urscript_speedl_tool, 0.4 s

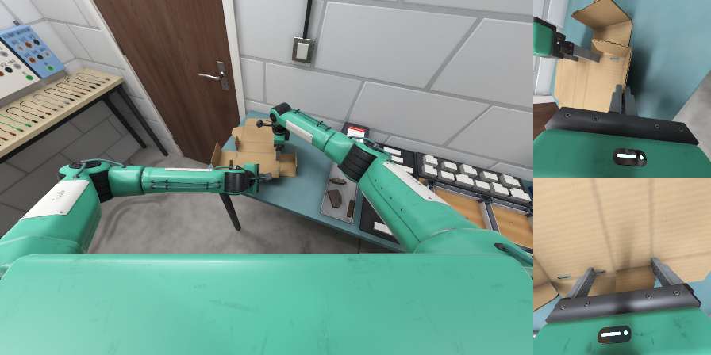R 58 657 607, 0 100 0, 5 0 100, 105. L -18 632 430, 41 71 58, -3 64 -76, 3. Base. Head 0 56. Camera 672, 0 83 56, 100 0 0

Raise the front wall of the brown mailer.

speedl(in_tool([-0.004, 0.024, -0.025, 0.02, 0.00, -0.02]), a=5) # right
rq_move(14) # right
speedl(in_tool([0.001, -0.010, 0.001, -0.20, 0.00, -0.08]), a=5) # left
rq_move(255) # left
set_base([0.000, 0.000, 0.000])
set_head([0.00, 0.00])
